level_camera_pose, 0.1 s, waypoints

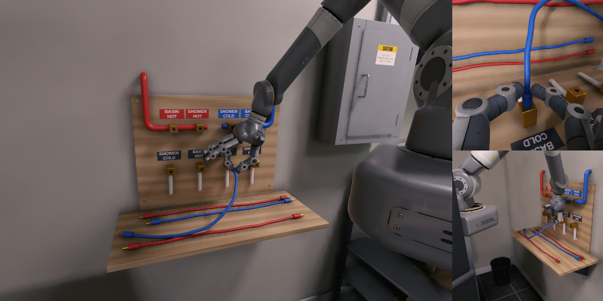R 39 260 774, -36 93 3, -91 -34 -23, 9, tips 0 -17 176, 30 116 164, 0 15 177, -30 117 163. Camera 435, 1 25 97, 100 -3 0
R510565443464593503409466477009t500500500i500500500m500500500r500500500

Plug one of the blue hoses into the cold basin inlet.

R510564443464593503409466477017t500496500i500509493m500504500r500507495
